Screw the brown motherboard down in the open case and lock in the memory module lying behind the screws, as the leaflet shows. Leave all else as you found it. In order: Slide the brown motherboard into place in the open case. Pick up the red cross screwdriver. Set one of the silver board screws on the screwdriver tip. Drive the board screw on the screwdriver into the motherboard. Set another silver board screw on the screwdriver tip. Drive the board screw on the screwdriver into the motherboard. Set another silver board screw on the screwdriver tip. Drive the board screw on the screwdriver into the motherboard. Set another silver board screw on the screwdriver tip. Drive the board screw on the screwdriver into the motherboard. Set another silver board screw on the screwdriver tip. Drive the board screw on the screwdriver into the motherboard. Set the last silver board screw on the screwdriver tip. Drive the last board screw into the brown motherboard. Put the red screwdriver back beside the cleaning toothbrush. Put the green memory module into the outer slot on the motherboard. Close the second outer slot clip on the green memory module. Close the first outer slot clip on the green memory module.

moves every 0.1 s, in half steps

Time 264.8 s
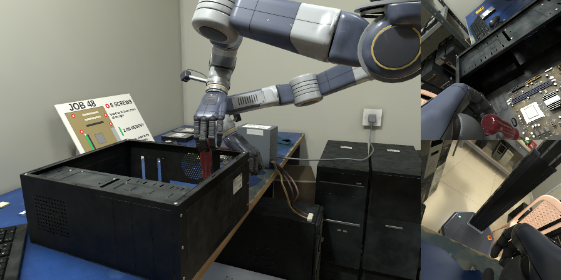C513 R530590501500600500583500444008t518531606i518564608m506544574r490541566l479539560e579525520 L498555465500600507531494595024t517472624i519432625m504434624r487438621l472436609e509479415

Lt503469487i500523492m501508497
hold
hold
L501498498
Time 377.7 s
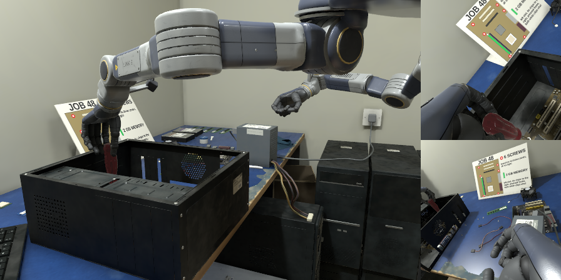C513 R569549556473556422408509538008t518530606i518564608m507543574r490540566l479540559e659528529 L435557462499600502564502423023t517472625i522433626m505436625r487441621l472439609e496495377

L498500499500568500500
L500500500500572500500e486570536
L502500501500580500500t504472490
L504500502500588500500
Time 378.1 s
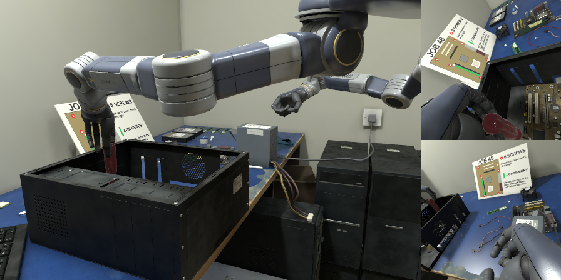C513 R569549556473556422408509538008t518530606i518564608m507543574r490540566l479540559e659529529 L434557462501600502511502401023t517472625i522433626m505436625r487441621l472439609e493508383

L504502502499592502500
L504500502499584502500
L504500502500548500500
L502500501498516499500
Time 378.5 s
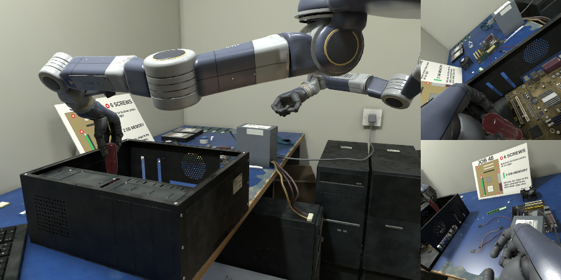C513 R569549556473556422408509538008t518530606i518564608m507543574r490540566l479540559e659528529 L435557463501600503464503407023t517472625i522433626m505436625r487441621l472439609e487508400

hold
hold
L504492497
L504484497500492500500t503473491i498523492e502490488
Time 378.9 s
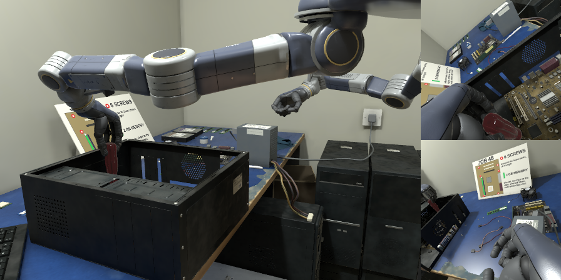C513 R569549556473556422408509538008t518530606i518564608m507543574r490540566l479540559e659529529 L435556463502600502464502407023t517472625i522433626m505436625r487441621l472439609e487507401

L502478496500460500500e513496448
L500476496499426502500e529500414
L504482493500412500500e535498412
L505490494502410501500e531488428
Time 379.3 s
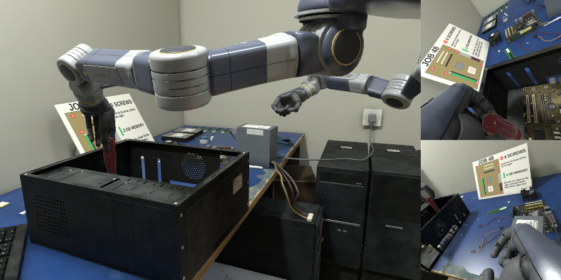C513 R569549555473556422408509538008t518530606i518564608m507543574r490540566l479540559e659529529 L434553462501600501518501402023t517473625i520433626m504436625r487441621l472439609e492507385

L504496497502414501500t503473491i500522492m500503499e526476446
L504496502502422501500
L504498500500428500500t502474491
L505498498501428498500
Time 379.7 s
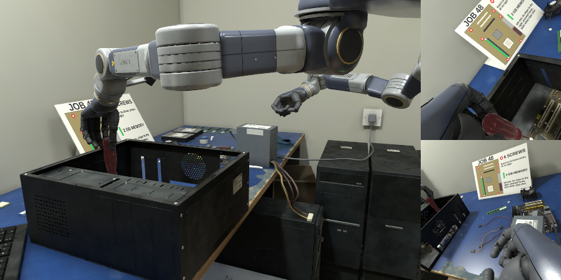C513 R569549556473556422408509538008t518530606i518564608m507543574r490540566l479540559e659528529 L435553462499600501569501428023t516472625i521433626m504436625r487441621l472439609e496499376

L505496498503428499500
L505496498502426501500
L505498498500418500500
L504498500500412500500
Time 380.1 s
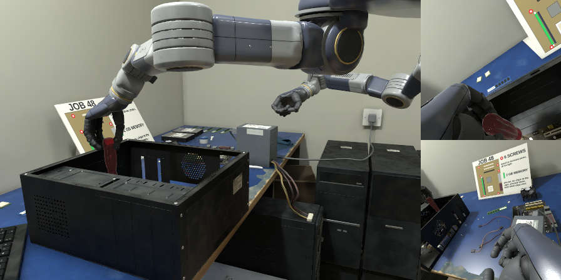C513 R569549556473556422408509538008t518530606i518564608m507543574r490540566l479540559e659528529 L435553462499600501598502479023t516472625i521433626m504436625r487441621l472439609e493492381

L504498500500406500500e466492575
L504498500500400500500
L504496500498398499500e467502607
L506498501499398497500
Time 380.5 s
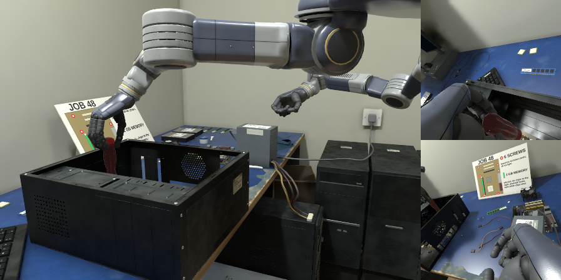C513 R569549556473556422408509538008t518530606i518564608m507543574r490540566l479540559e659528529 L435553462498600500586502552023t516472625i521433626m504436625r487441621l472439609e486492398

L506498501501398498500e482516608
L508498502499398497500
L508498502499400497500e498518607
L508500502499402497500e507514603
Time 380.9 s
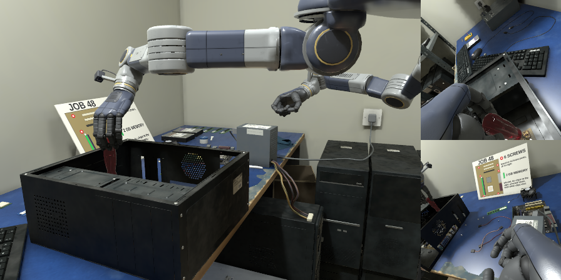C513 R569549556473556422408509538008t518530606i518564608m507543574r490540566l479540559e659528529 L436553462499600499525501597023t516472625i521433626m504436625r487441621l472439609e484496420

L506504501500428500500
L504510500500470500500
L504510497
L505508496500500500500
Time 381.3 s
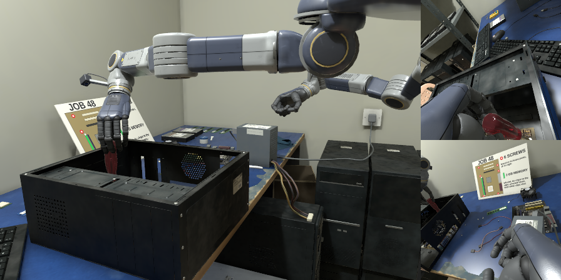C513 R569549556473556422408509538008t518530606i518564608m507543574r490540566l479540559e659529529 L436555463499600498502502600023t516472625i521433626m504436625r487441621l472439609e485498430

L504504497
hold
hold
hold
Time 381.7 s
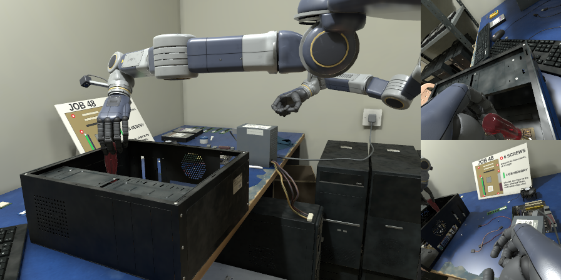C513 R569549556473556422408509538008t518530606i518564608m507543574r490540566l479540559e659529529 L436556463499600498502502600023t516472625i521433626m504436625r487441621l472439609e485499430

hold
L506500497
L508500497
L505502498
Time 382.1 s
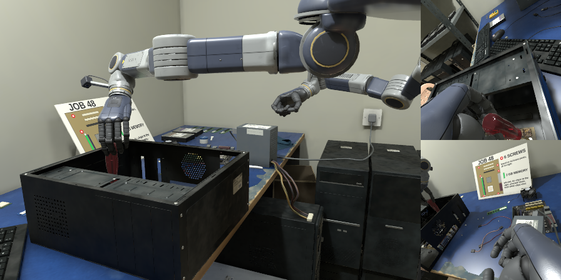C513 R569549556473556422408509538008t518530606i518564608m507543574r490540566l479540559e659529529 L436556462499600498502502600023t516472625i521433626m504436625r487441621l472439609e485499429

L504502497
L504502497
Lt502473491m501504499
L503504499
